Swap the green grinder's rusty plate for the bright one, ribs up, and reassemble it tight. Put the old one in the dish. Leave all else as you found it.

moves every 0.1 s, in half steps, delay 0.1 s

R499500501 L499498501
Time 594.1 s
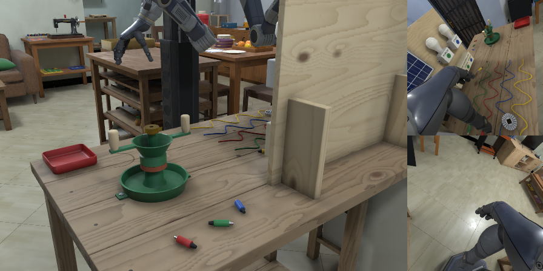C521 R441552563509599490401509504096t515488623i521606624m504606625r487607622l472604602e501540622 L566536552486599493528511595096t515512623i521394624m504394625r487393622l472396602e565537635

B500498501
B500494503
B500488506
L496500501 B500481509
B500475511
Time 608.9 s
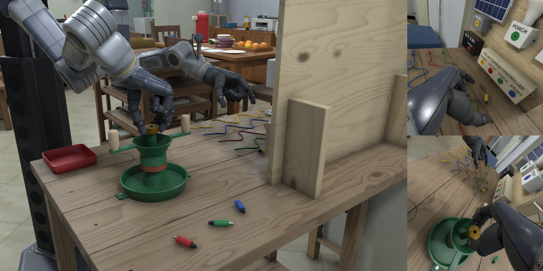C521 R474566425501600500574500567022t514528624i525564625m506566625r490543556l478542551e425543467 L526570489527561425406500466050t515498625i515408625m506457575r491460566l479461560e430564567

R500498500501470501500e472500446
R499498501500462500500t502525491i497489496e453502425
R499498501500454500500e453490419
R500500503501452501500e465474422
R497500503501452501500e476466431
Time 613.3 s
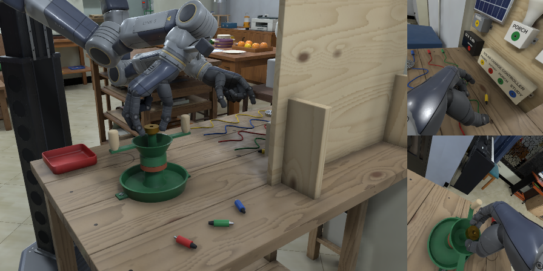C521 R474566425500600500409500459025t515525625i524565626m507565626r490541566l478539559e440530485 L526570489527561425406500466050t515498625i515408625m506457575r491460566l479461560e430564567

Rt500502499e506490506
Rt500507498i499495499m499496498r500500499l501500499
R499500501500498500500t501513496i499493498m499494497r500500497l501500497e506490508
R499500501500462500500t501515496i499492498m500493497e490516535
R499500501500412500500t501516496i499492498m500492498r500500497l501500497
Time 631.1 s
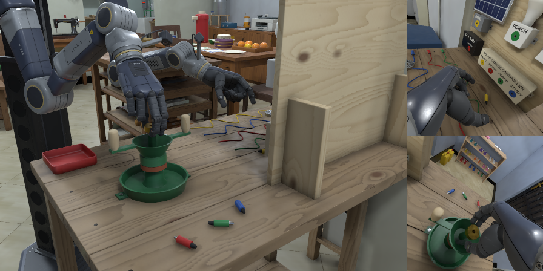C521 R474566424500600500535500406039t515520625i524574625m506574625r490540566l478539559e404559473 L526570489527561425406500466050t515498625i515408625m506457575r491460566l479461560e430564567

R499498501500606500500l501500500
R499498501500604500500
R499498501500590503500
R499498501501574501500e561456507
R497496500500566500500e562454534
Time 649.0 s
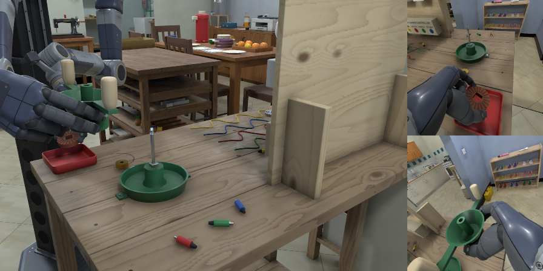C521 R457544375562553557568500426050t514513625i523578626m505577625r490543556l478541551e387543435 L416584456485587454405500532035t514488624i515422625m506455563r490457555l478458551e419563562

hold
hold
L497522500
L497548497
L497548500
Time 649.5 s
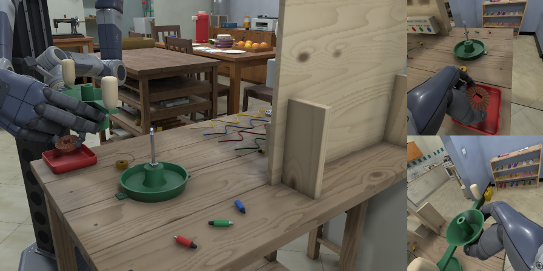C521 R457544375562553557568500426050t514513625i523578626m505577625r490543556l478541551e387543435 L416590455484587454405500532035t514488624i515422625m506455563r490457555l478458551e419563562

L499536501
L500526503
L499520504
L499510504t502484498
hold
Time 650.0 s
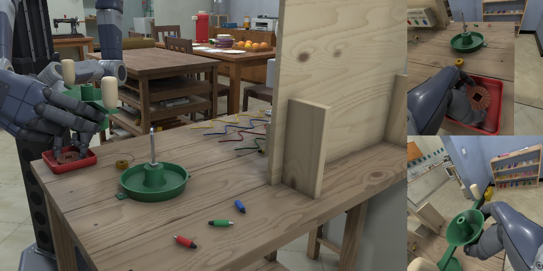C521 R457544375562553557568500426050t514513625i523578626m505577625r490543556l478541551e387543435 L416597455484587454405500532035t515488624i515421625m506455563r490457555l478458551e419564563

hold
L499502501500502500500t501489499i501512499
Lt500496500i500504500
L500500503500500500500t500501500i500499500
L499496504t500502500i500498500
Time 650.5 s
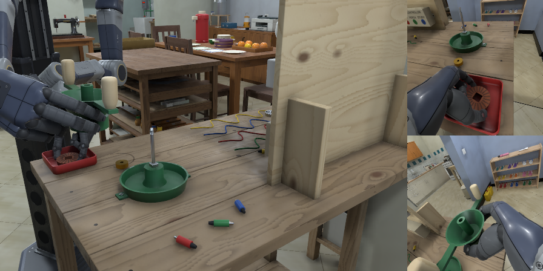C521 R457544375562553557568500426050t514513625i523578626m505577625r490543556l478541551e387543435 L416597455484587454406500533036t515489624i515421625m506455563r490457555l478458551e419564563

L499468504t500503500i500497500
L501436504500498500500t500504500i500496500
L516422516499496501500t500509500i500489500m500501505r500502504l500502504
L534428531497492500500t500507500m500500506l500501503
L562454554494484500500m500500506r500502507l501502505
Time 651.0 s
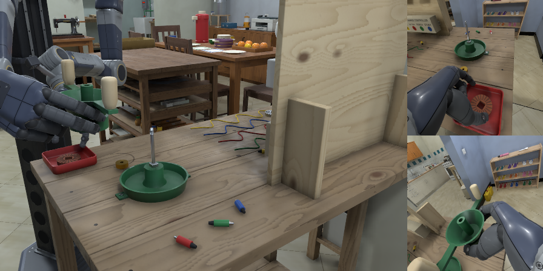C521 R457544375562553557568500426050t514513625i523578626m505577625r490543556l478541551e387543435 L420582458485587453405500530050t515498625i515409626m506456567r490459559l478460554e420564563

L586482572493478501500m500500506r500500504l501500503
L598498581492476503500m500501505r500500504l500500503
L599498582490476501500l500500502
L599498582492476500500r500500502
L598498581492476500500m500500501r500500502l501500501
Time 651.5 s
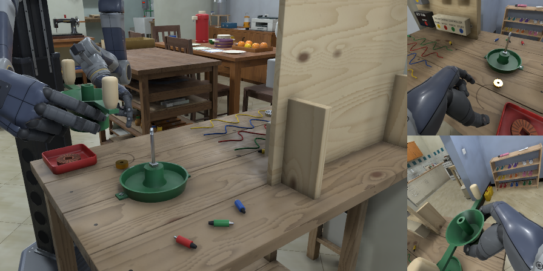C521 R457544375562553557568500426050t514513625i523578626m505577625r490543556l478541551e387543435 L446580478495583444400499509052t515499624i515408625m506456574r490459564l478460558e421566583

L596500579492474500500l501500501
L595500581490474499500r500501501
L596498582490476499500l500501501
L598498581490476499500
L598500581492474497500
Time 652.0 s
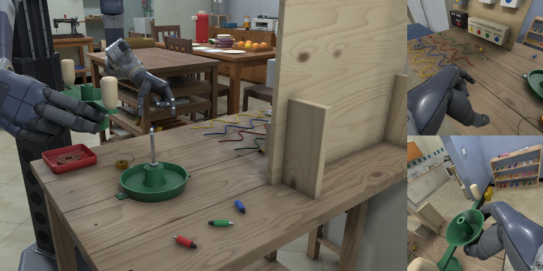C521 R457544375562553557568500426050t514513625i523578626m505577625r490543556l478541551e387543435 L474579499509577437401499486052t515499624i515408625m506456574r490460566l478461559e416565598

L596500579492474497500e486496520
L596498579492476497500
L596498579492476497500
L596498582492474497500
L595498581493474496500
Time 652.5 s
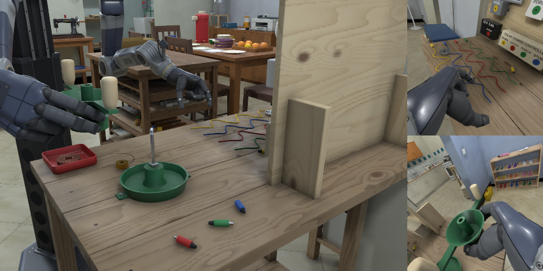C521 R457544375562553557568500426050t514513625i523578626m505577625r490543556l478541551e387543435 L501579520525572435407499463052t515499624i515408625m506456574r490460566l478461560e412564600

L596498579493476496500
L595502578493478496500
L592504575493482496500
L586506572496486496500
L581508567
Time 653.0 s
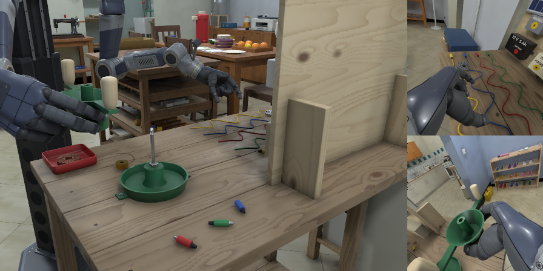C521 R457544375562553557568500426050t514513625i523578626m505577625r490543556l478541551e387543435 L528580541539567437415499447052t515499624i515408625m506456574r490460566l478461560e414566588

L576510562
L573512562
L573512562
L573512562
L571510559
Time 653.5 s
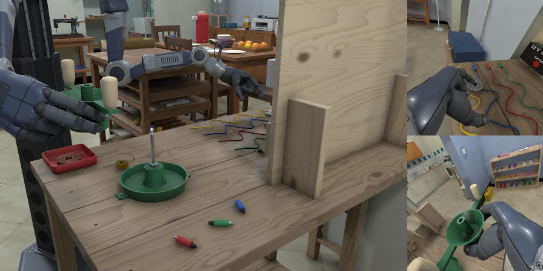C521 R457544375562553557568500426050t514513625i523578626m505577625r490543556l478541551e387543435 L549583557540567437416500446052t515499624i515408625m506456574r490460566l478461560e429565571

L564510552
L552508544e564480476
L527504527
L507500510
L497498503500498500500
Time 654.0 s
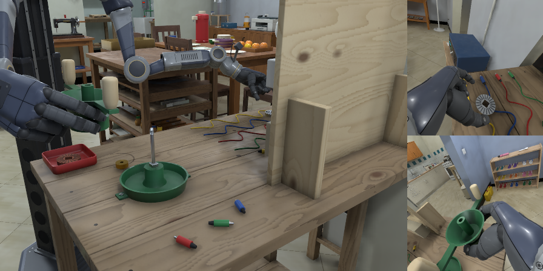C521 R457544375562553557568500426050t514513625i523578626m505577625r490543556l478541551e387543435 L560585566540567437416500446052t515499624i515408625m506456574r490460566l478461560e442562567

L497498503
hold
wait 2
L499500501
hold
L497502503
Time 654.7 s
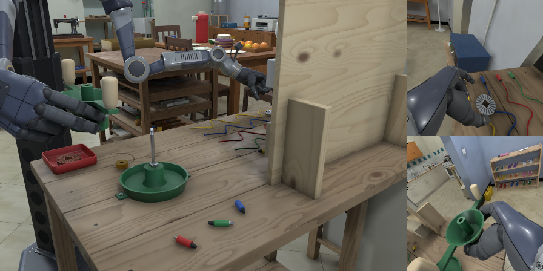C521 R457544375562553557568500426050t514513625i523578626m505577625r490543556l478541551e387543435 L560585565540567438416500446052t515499624i515408625m506456574r490460566l478461560e441562566

hold
hold
hold
L510518484500504500500
L520540469500508500500
L523548466500508500500
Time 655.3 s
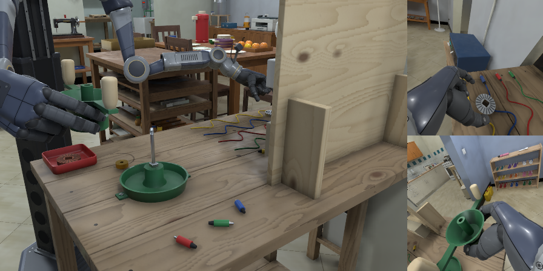C521 R456544375562553557568500426050t514513625i523578626m505577625r490543556l478541551e387543435 L562589563539567437415500448052t515499624i515408625m506456574r490460566l478461560e443561566

L520546475
L510538487499502499500
L501528496
L497514503500500500500
L497506503
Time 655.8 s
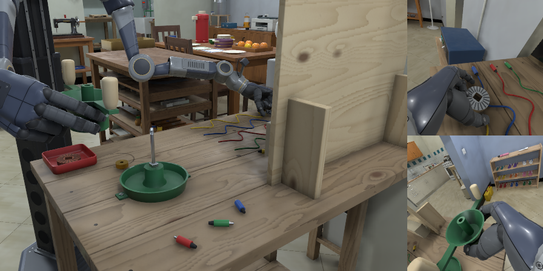C521 R457544375562553557568500426050t514513625i523578626m505577625r490543556l478541551e387543435 L565598558537567435413500450052t516499624i515408625m506456574r490460566l478461559e446560566

hold
Lt498499500l501500500
Lt498496500i499504500
Lt499488500i500512500
hold
Lt499489500i500512500
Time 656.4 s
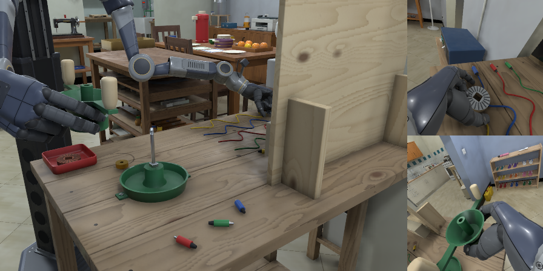C521 R457544375562553557568500426050t514513625i523578626m505577625r490543556l478541551e387543435 L565598558537567436413500450043t517493625i516414626m506456574r490460566l479461559e446560566

Lt498490500i499512500
Lt498502500i499512500
Lt499497499i500504499
Lt500490499i501508499m500500497r500500497l500499498
L494502500t500483498i501511498l500500497
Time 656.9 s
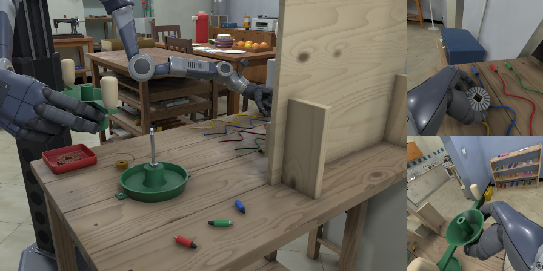C521 R457544375562553557568500426050t514513625i523578626m505577625r490543556l478541551e387543435 L565598558537567436413501450036t517489624i516421626m506456573r490460565l479461559e446560566

L493482499t500485499i501512498m500500497r500500497l501500497
L490456493t500484498i501516497m500500497r500500497l501499498
L480424475i501516498m500500497r500500497l501499498
L466406455m500500497r500500497l500500498
L456398442500502500500m500500497r500500497l500500498
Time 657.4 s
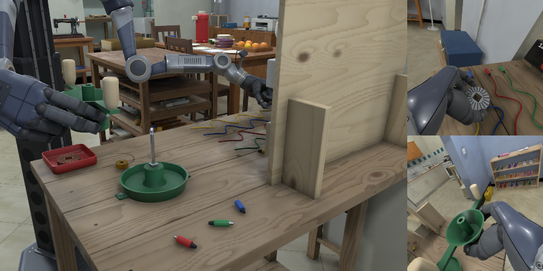C521 R457544375562553557568500426050t514513625i523578626m505577625r490543556l478541551e387543435 L561585551537567436413500450034t515487624i515421625m506456568r490460561l479460554e441561564

L451400433
L443418421499506499500t502485499m500500497r500499498l500499498
L435438409499512499500
L429460401499516501500
L427474398499516501500m500499498r500499498l500499499
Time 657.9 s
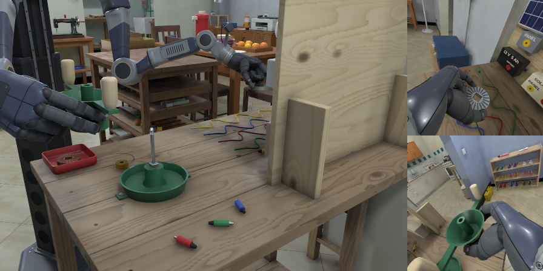C521 R457544375562553557568500426050t514513625i523578626m505577625r490543556l478541551e387543435 L545566528532567433410500457034t515488625i515421625m506456564r490459558l478459552e432562562

L427484398500516500500e469504497
L427486395499518499500
L427488395497518500500t502484498r499498499
L425486397499518501500
L427486398500518500500
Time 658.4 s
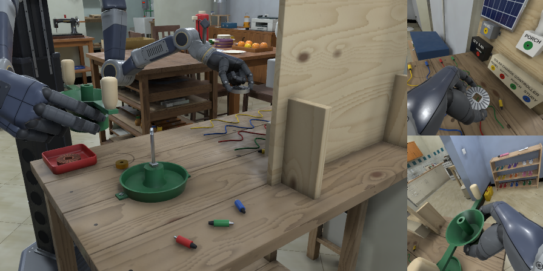C521 R457544375562553557568500426050t514513625i523578626m505577625r490543556l478541551e387543435 L524562499521567429404500472034t515488625i515421625m506455563r490457556l478458551e425563562

L427486398500518500500
L425486397500518500500
L427484395500518500500
L428486397500518500500
L427486398497518500500e489480455
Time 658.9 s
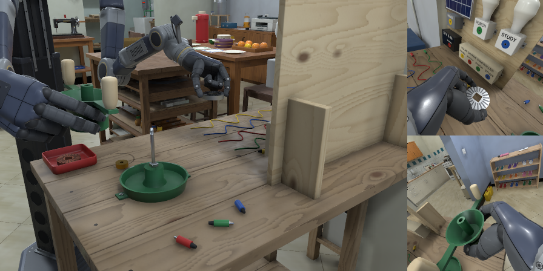C521 R457544375562553557568500426050t514513625i523578626m505577625r490543556l478541551e387543435 L504559469509567427401500488034t515488625i515421625m506455563r489457556l478458551e423561555

L427486398497518500500
L427486398500516500500
L429490401500514500500
L434494408500514500500
L441502421500510500500
